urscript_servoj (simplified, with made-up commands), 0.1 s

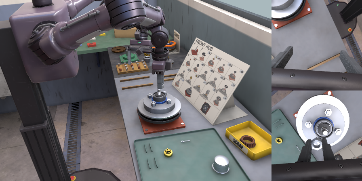R joints 118 32 -122 106 -68 19 -171, 460 -141 203, 0 0 -100, 47 88 0, 23. L joints 111 44 -118 105 -64 29 30, 434 143 188, -18 -30 -94, -84 54 0, 110. Torso joints 819. Base. Camera 199 -1010 705, 15 85 -50, 98 -21 -7
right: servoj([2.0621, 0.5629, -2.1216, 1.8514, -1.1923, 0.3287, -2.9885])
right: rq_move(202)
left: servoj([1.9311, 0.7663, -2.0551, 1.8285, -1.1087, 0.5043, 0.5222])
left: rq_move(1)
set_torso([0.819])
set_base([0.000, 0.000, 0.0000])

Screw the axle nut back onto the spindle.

right: servoj([2.2214, 0.3910, -2.3358, 1.8644, -0.9445, 0.4430, -3.0218])
right: rq_move(221)
left: servoj([1.9350, 0.7674, -2.0527, 1.8313, -1.1116, 0.5068, 0.5245])
set_torso([0.817])
set_base([0.000, 0.000, -0.0004])
